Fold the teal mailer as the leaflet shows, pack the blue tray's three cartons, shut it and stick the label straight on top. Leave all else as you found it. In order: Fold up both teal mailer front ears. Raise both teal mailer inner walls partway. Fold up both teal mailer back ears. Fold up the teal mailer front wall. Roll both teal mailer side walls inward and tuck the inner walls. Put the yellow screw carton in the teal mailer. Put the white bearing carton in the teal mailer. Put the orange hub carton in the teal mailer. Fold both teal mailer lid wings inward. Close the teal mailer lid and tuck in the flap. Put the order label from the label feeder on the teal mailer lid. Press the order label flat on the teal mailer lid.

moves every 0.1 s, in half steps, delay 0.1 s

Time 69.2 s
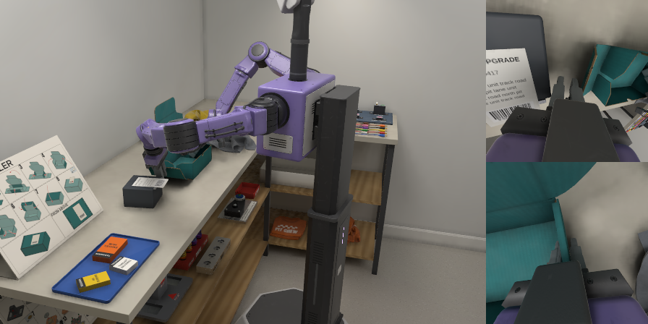C521 R445686745450584521529493595016e519576760 L425676658510593535526464590014e456604567

hold
hold
L496504505
L493504506
hold
hold
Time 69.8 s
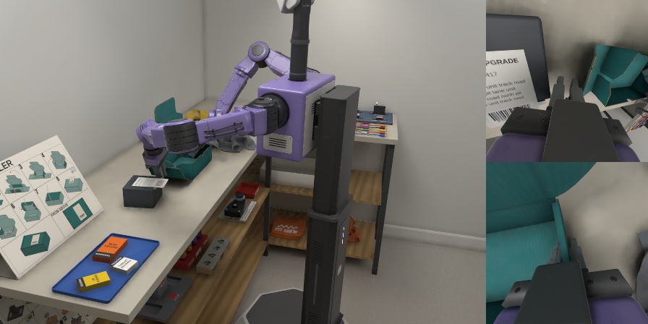C521 R445686745450584521529493595016e519576760 L424676659510593535526464590014e456604568

hold
L502484516512498496500
L507466531525498493500
L513454548535498488500
L513460559535500488536
L515472569525500491500e489508515
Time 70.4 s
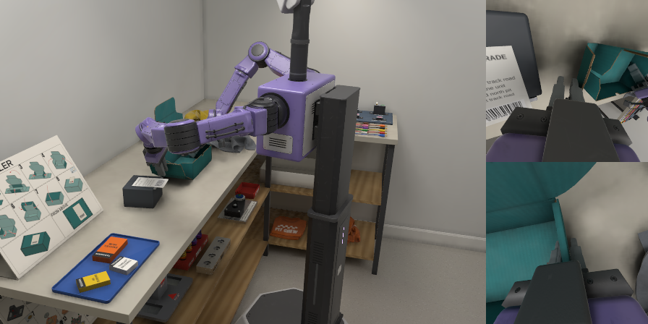C521 R445686745450584521529493595016e519576760 L426671664513587548523450584014e457604566

L515482575512500496540e478508532
L518490579503500499519
L518494579
L518506577
L517514574
